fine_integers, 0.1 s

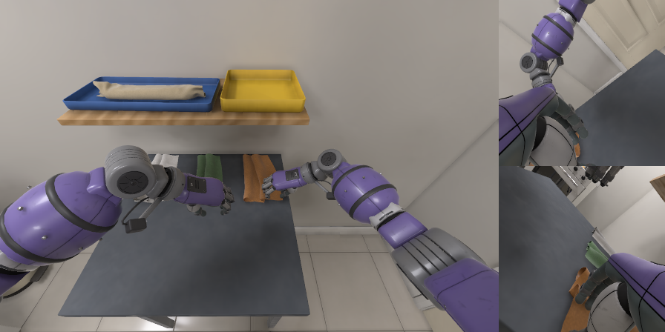R 569 -92 20, 20 21 -96, -5 98 20, 34, tips 14 23 124, 21 72 125, 4 72 125, -13 72 122. L 428 91 143, 21 1 -98, -17 98 -3, 34, tips 15 -22 124, 21 -71 125, 4 -71 125, -13 -72 122. Base. Head 0 45. Camera 166 0 561, 71 0 -70, 0 -100 0
56915,-9154,2019,-355,29165,3043,3414,1407,2252,12433,2121,7159,12537,433,7174,12518,-1271,7223,12183,42797,9085,14299,-2600,29222,-192,3370,1492,-2232,12428,2072,-7105,12506,385,-7098,12515,-1259,-7164,12168,0,0,0,-8,7802

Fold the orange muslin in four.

56890,-9298,1606,-242,29372,2664,4213,1706,1477,12531,2119,7163,12535,435,7178,12515,-1269,7228,12180,42824,9042,14294,-2599,29224,-188,3409,1505,-2185,12432,2068,-7072,12502,388,-7087,12510,-1255,-7131,12162,-2,-2,0,-7,7794
